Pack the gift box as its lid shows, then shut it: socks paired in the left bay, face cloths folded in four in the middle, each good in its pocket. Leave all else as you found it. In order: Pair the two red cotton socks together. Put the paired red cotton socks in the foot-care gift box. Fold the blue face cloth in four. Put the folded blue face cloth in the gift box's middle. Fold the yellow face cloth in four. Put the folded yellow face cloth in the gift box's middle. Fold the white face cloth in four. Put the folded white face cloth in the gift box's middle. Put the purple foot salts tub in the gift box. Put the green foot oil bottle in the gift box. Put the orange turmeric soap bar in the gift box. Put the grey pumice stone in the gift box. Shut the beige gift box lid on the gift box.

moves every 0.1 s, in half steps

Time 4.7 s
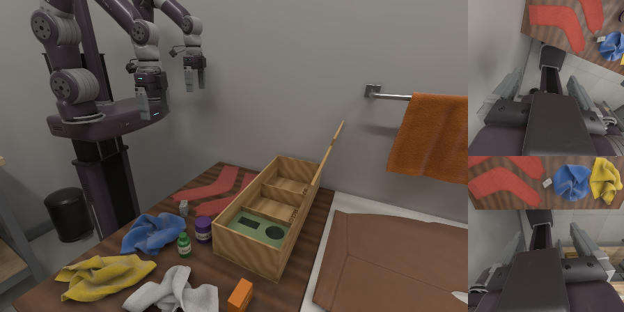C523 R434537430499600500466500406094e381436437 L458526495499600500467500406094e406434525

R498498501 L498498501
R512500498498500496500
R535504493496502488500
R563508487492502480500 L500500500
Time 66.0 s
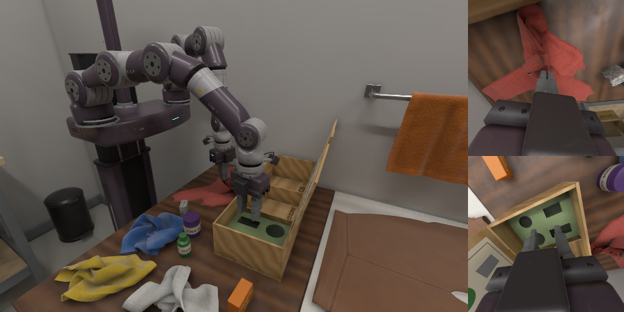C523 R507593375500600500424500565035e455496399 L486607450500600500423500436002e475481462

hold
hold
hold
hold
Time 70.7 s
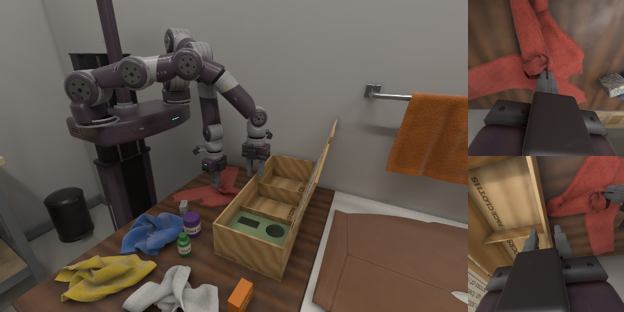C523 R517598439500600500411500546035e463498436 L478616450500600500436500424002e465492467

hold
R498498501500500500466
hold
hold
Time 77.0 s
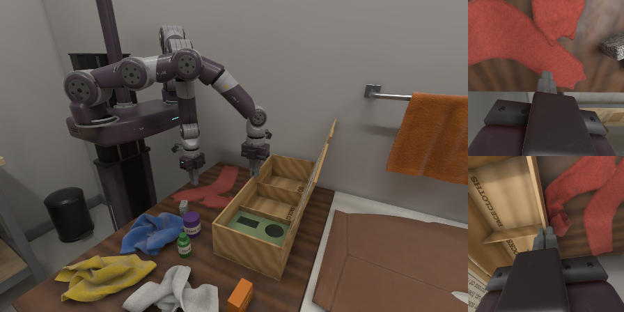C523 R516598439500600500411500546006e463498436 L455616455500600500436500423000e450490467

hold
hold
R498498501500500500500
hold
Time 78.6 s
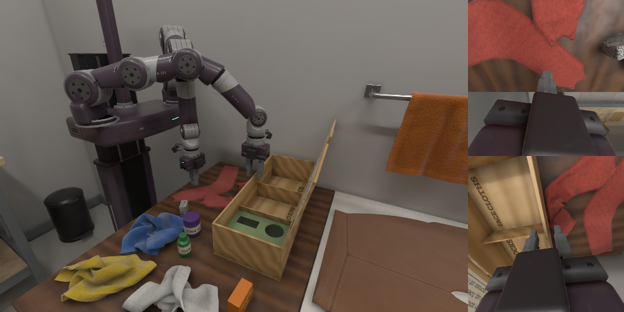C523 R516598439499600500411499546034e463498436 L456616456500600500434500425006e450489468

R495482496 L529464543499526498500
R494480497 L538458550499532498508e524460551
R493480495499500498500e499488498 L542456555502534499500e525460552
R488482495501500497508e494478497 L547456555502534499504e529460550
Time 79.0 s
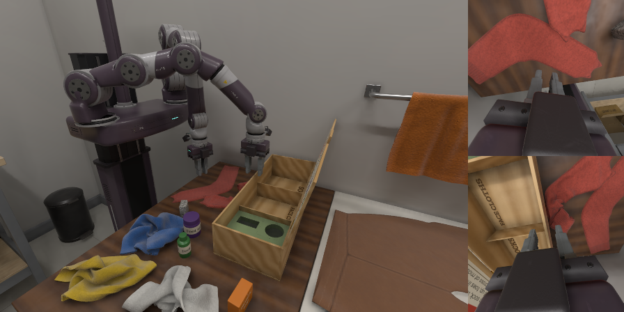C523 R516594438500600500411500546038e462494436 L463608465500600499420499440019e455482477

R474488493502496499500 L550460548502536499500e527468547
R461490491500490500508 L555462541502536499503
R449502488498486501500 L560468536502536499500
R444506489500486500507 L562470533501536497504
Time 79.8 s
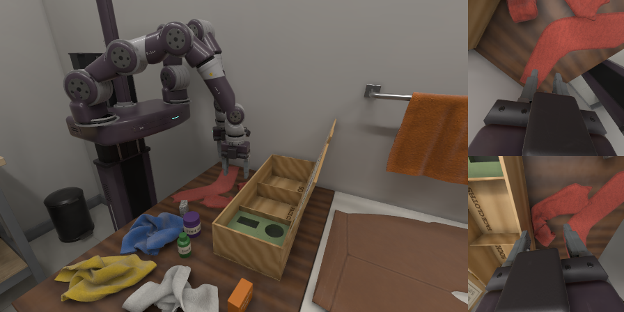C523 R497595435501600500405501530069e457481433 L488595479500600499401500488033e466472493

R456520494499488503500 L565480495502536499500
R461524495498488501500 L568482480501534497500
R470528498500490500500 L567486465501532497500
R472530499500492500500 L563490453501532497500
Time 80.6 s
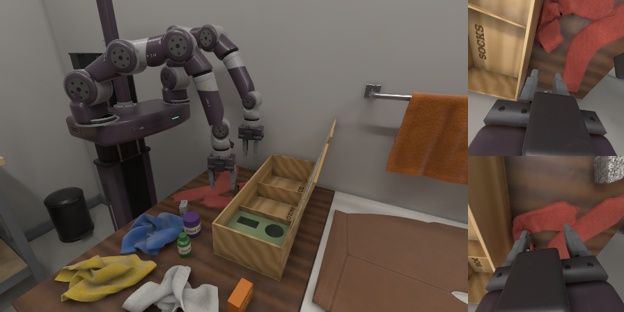C523 R485608434500600500401500516069e458486433 L516590465499600500406499535033e478478486

R480526501500494500500 L547492460499522498500
R487516500500496500500 L531494473499516498500
R493506499 L515496485
R496500500500498500500
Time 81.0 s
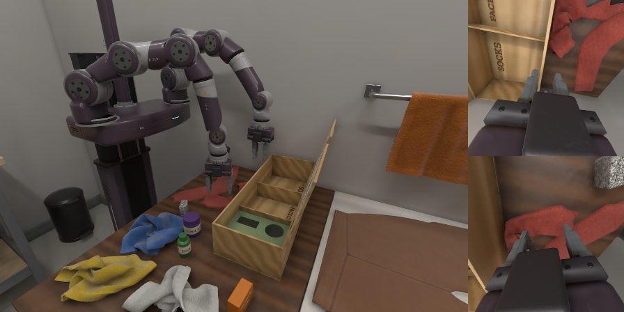C523 R483612434500600500401500512069e459489433 L523589459500600500411500546033e482481483

L497498499
hold
R499500498
R499508498502502499500
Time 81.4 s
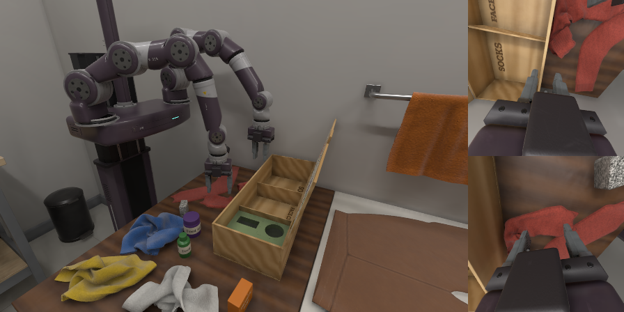C523 R482612434500600500401500512069e459489433 L523589459500600500411500546033e482481483

R498516501502504499500
R498524501500506500500
R500530500499508498500
R500534500499508498500
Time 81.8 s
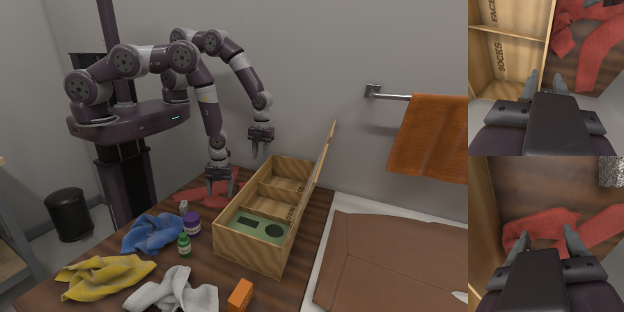C523 R483616434500600500401500515069e460494433 L523589459500600500411500546033e482481483

R500532500500508500500
R497524499500506500500
R497516499
R498508501501502497500
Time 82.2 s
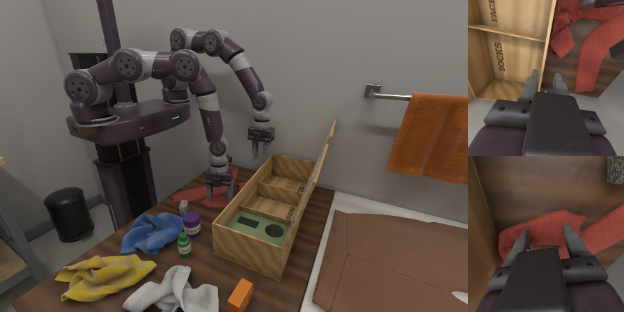C523 R483623434500600500402500520069e462499433 L524589459500600500411500546033e482481483

hold
R497498499
R499498498500500500500
hold
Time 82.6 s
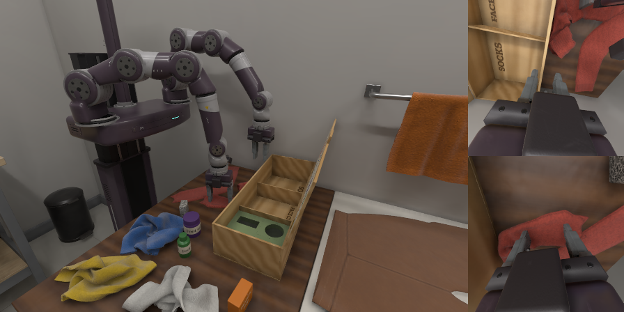C523 R483623434501600500402501521069e462500433 L523589459500600500411500546033e482481483

hold
R497500499
R496502502
R498504501
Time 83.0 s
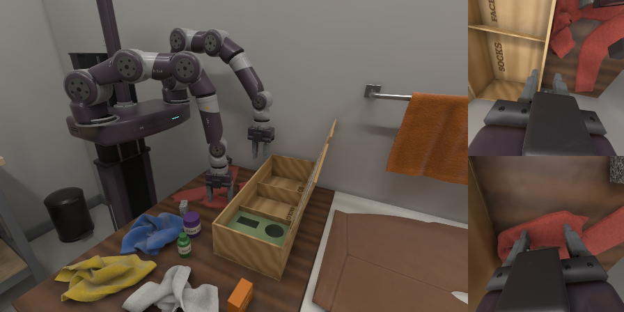C523 R483624434500600500402500521069e462500433 L523589459500600500411500546033e482481483

R498506501
R497506499
R497504499
R497504499
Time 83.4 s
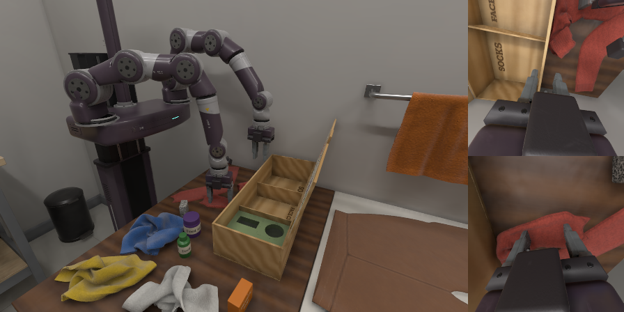C523 R483625434500600500402500521069e462501433 L523589459500600500411500546033e482481483

hold
hold
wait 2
R499504498500500500490
R502504499500500500490
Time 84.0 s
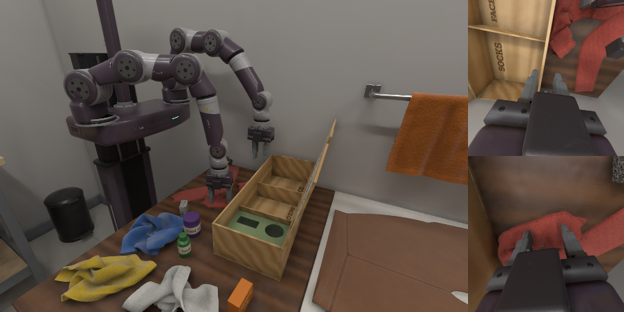C523 R483625434500600500402500521059e462501433 L523589459500600500411500546033e482481483

R504504498499500498496
R505504497
R505504497500500500493
R506504499
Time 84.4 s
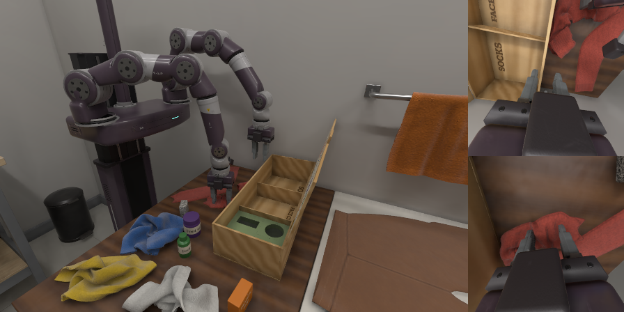C523 R484625433500600500402500521049e462502433 L523589459500600500411500546033e482481483

R506504499499500498494
R508504498
R505504497500500500493
R507502496
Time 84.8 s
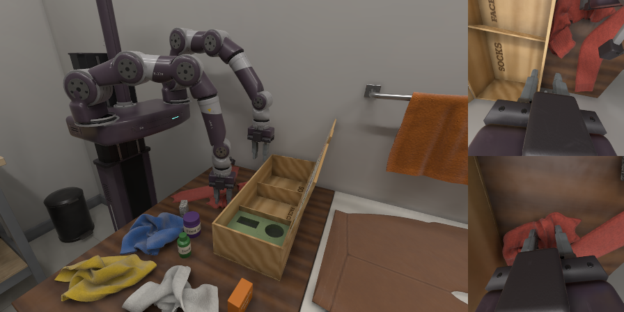C523 R486625433500600500402500521037e462502433 L523589459500600500411500546033e482481483

R505504497502500499494
R506504499
R505504497499500498494
R506504499
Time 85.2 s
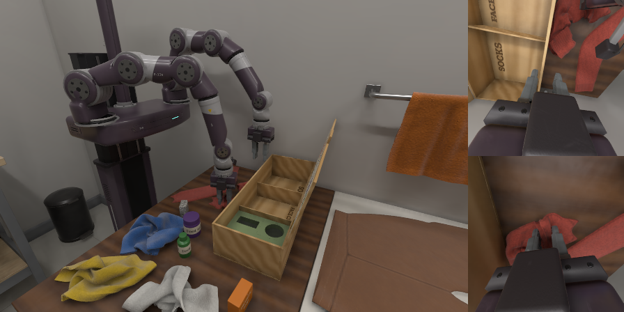C523 R487625433500600500402500521025e462503432 L523589459500600500411500546033e482481483

R506502499500500500494
R506504499
R505504497500500500494
R505504497
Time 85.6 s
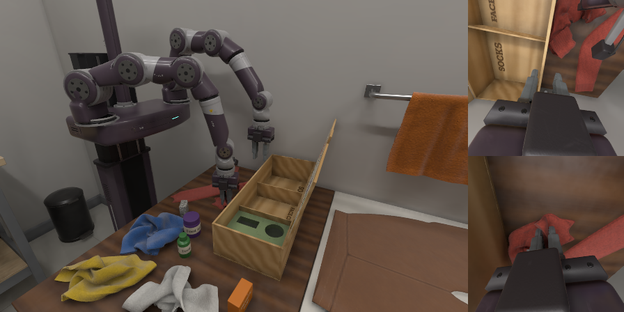C523 R489625432500600500402500521014e463503432 L523589459500600500411500546033e482481483

R505504497499500498495
R506504499
R504504500500500500495
R504504498
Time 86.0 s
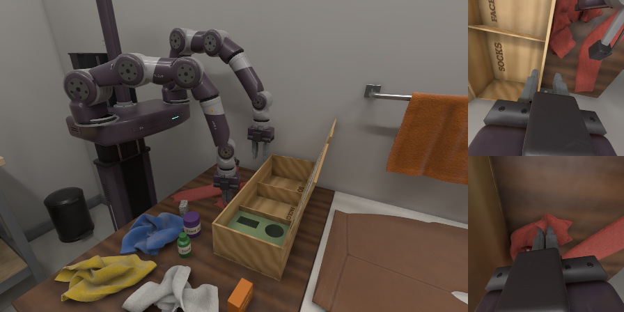C523 R490625432500600500402500521007e463504432 L523589459500600500411500546033e482481483

R502502499
hold
R500504500
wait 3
R497494504502502499500 L496502488
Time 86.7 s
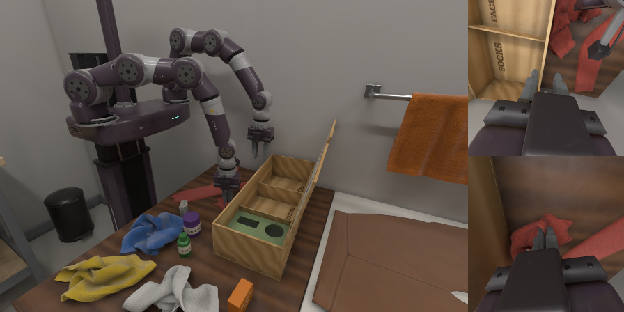C523 R490625432500600500402500521007e463504432 L523589459500600500411500546033e482481483

R494484510502504499500 L492506477
R489472517500506500500 L488510464
R483466524500508500500 L482512457
R479472534500506500500 L479512455
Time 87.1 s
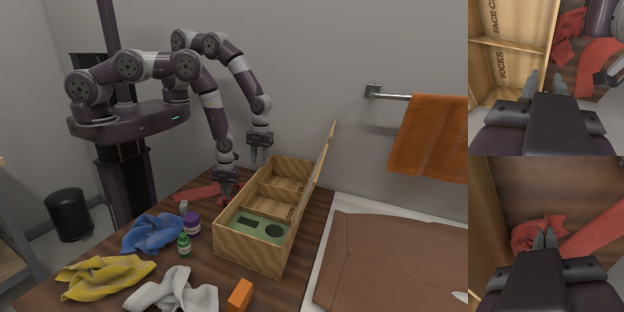C523 R488619436501600500403500526007e462499434 L521592451500600500411500546033e481484479

R476484540500504500500 L477514456
R474494545 L477514456
R475498547500502500500 L476512458
R479500538 L481508467
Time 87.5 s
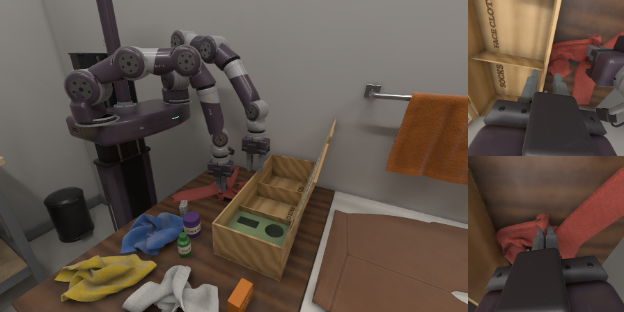C523 R483618445501600500404501527007e460496441 L517595442500600501411500546033e479487473

R485498524 L487506480
R490498512 L493502488
hold
hold
L496498502
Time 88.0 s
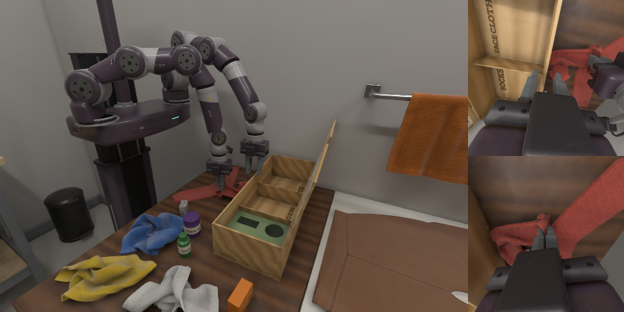C523 R482618448501600500404501527007e460495444 L516596440500600500411500546033e479488471

L496500502
L498510501
L498524501
L498538501
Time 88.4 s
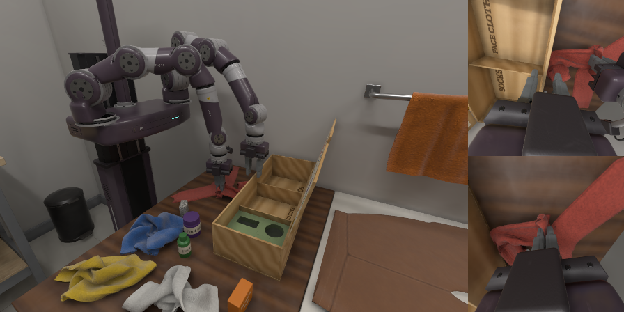C523 R482618448501600500404501527007e460495444 L516598440500600500411500546033e479490471

L498546501
L498550501
L498548501
L497538499
